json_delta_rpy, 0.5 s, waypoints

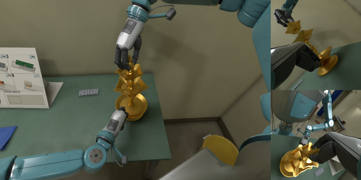R 467 -187 295, 0 -1 -100, -39 92 -1, 21, tips 16 27 124, 22 62 125, 4 63 125. L 419 -133 62, 47 -49 -74, -51 54 -67, 0, tips 16 -37 123, 21 -50 125, 4 -51 125. Base. Head -28 49. Camera 141 -36 571, 58 -31 -75, -46 -89 0

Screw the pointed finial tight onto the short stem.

{"right": {"position": {"x": 2.0, "y": 2.0, "z": -0.1}, "rotation": {"roll": 0.4, "pitch": -0.4, "yaw": -56.7}, "grip": 0.07, "thumb": {"thumb_x": 3.0, "thumb_y": 28.7, "thumb_z": -10.9}, "index": {"index_x": -1.7, "index_y": -17.7, "index_z": -7.0}, "middle": {"middle_x": 0.8, "middle_y": -12.0, "middle_z": -5.0}}, "left": {"position": {"x": -0.1, "y": 0.5, "z": -1.5}, "rotation": {"roll": 0.1, "pitch": 0.3, "yaw": -0.5}, "thumb": {"thumb_x": 2.7, "thumb_y": -23.8, "thumb_z": -10.2}, "index": {"index_x": -1.7, "index_y": 20.5, "index_z": -9.9}, "middle": {"middle_x": 1.0, "middle_y": 9.0, "middle_z": -5.0}}, "head": {"pan": 0.5, "tilt": 0.0}}
